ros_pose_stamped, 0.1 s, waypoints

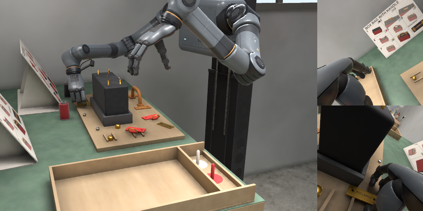R 600 -216 23, -11 1 -99, 42 91 -4, 24, tips 17 19 108, 26 74 109, 6 44 75, -13 40 66. L 616 328 291, 0 0 -100, -99 17 0, 96, tips 17 13 122, 29 -106 123, 6 -107 125, -18 -107 121. Base. Camera 1210 1171 519, -57 -76 -32, -80 59 1
right_pose: {position: {x: 0.6002, y: -0.2162, z: 0.0226}, orientation: {x: -0.215, y: -0.975, z: 0.008, w: 0.056}}
right_gripper: {position: 0.0237}
right_thumb: {thumb_x: 0.0172, thumb_y: 0.0188, thumb_z: 0.1078}
right_index: {index_x: 0.0265, index_y: 0.0741, index_z: 0.1093}
right_middle: {middle_x: 0.0056, middle_y: 0.0438, middle_z: 0.0746}
right_ring: {ring_x: -0.0131, ring_y: 0.0400, ring_z: 0.0664}
left_pose: {position: {x: 0.6162, y: 0.3278, z: 0.2906}, orientation: {x: 0.645, y: -0.764, z: 0.001, w: 0.002}}
left_gripper: {position: 0.0960}
left_thumb: {thumb_x: 0.0169, thumb_y: 0.0126, thumb_z: 0.1220}
left_index: {index_x: 0.0291, index_y: -0.1060, index_z: 0.1235}
left_middle: {middle_x: 0.0056, middle_y: -0.1069, middle_z: 0.1246}
left_ring: {ring_x: -0.0180, ring_y: -0.1070, ring_z: 0.1210}
base: {forward: 0.0000, left: 0.0000, turn_left: 0.000}

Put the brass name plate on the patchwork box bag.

right_pose: {position: {x: 0.6005, y: -0.2160, z: 0.0193}, orientation: {x: -0.220, y: -0.974, z: 0.009, w: 0.056}}
right_thumb: {thumb_x: 0.0173, thumb_y: 0.0182, thumb_z: 0.1077}
right_index: {index_x: 0.0268, index_y: 0.0740, index_z: 0.1094}
right_middle: {middle_x: 0.0056, middle_y: 0.0439, middle_z: 0.0744}
right_ring: {ring_x: -0.0133, ring_y: 0.0400, ring_z: 0.0665}
left_pose: {position: {x: 0.6161, y: 0.3275, z: 0.2906}, orientation: {x: 0.645, y: -0.765, z: 0.002, w: 0.002}}
